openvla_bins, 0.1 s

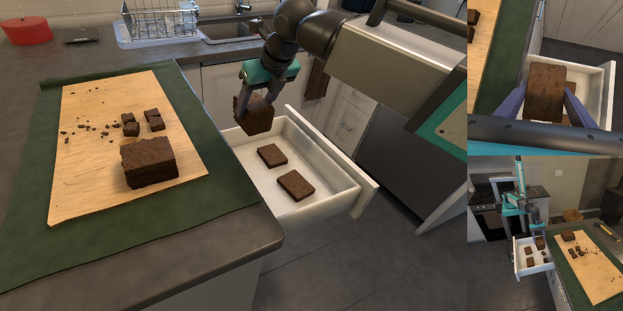R 53 -129 663, -20 42 89, 89 -29 34, 73. Camera 601, 2 -73 -68

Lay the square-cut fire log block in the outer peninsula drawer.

132 140 142 129 129 129 136
